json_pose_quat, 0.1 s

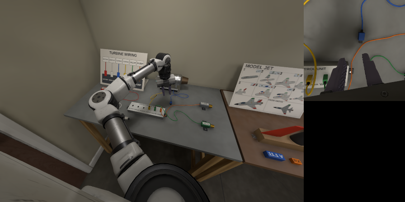R 775 86 113, 0 -19 -98, 38 -91 18, 30. Camera 248 25 554, 68 21 -70, 30 -95 0
{"arm": {"position": [0.775, 0.086, 0.113], "rotation": [0.095, 0.977, 0.191, -0.018], "gripper": 0.030}}

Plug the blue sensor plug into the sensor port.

{"arm": {"position": [0.794, 0.061, 0.089], "rotation": [0.026, 0.997, 0.079, -0.003]}}
